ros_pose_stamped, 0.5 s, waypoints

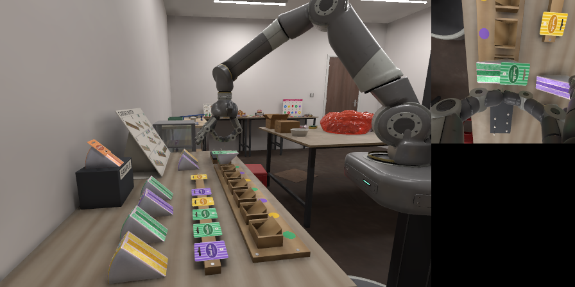R 587 -218 905, 2 0 -100, 95 31 2, 0, tips 0 -13 158, 30 114 166, 0 8 160, -30 118 163. Base. Camera 453 681 1071, 18 -96 -19, -98 -18 -1
pose: {position: {x: 0.5867, y: -0.2176, z: 0.9055}, orientation: {x: 0.587, y: 0.810, z: 0.007, w: 0.007}}
gripper: {position: 0.0000}
thumb: {thumb_x: 0.0000, thumb_y: -0.0130, thumb_z: 0.1580}
index: {index_x: 0.0303, index_y: 0.1141, index_z: 0.1656}
middle: {middle_x: 0.0000, middle_y: 0.0084, middle_z: 0.1604}
ring: {ring_x: -0.0303, ring_y: 0.1177, ring_z: 0.1629}
base: {forward: 0.0000, left: 0.0000, turn_left: 0.000}

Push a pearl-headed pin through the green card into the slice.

pose: {position: {x: 0.5847, y: -0.1994, z: 0.8999}, orientation: {x: 0.587, y: 0.810, z: 0.008, w: 0.003}}
thumb: {thumb_x: 0.0000, thumb_y: -0.0106, thumb_z: 0.1573}
index: {index_x: 0.0303, index_y: 0.1138, index_z: 0.1659}
middle: {middle_x: 0.0000, middle_y: 0.0049, middle_z: 0.1587}
ring: {ring_x: -0.0303, ring_y: 0.1137, ring_z: 0.1658}
